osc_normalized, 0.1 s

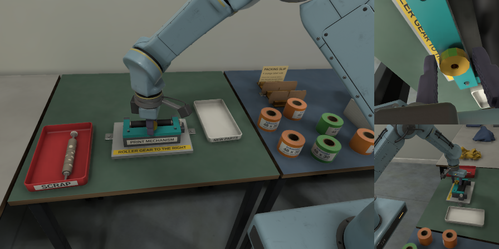R 434 411 76, -1 -1 -100, 97 -25 0, 38. Camera -63 432 510, 75 -18 -64, -18 -98 7

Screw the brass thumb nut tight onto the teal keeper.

[0.002, -0.021, 0.000, -0.001, 0.001, 0.329, -0.06]
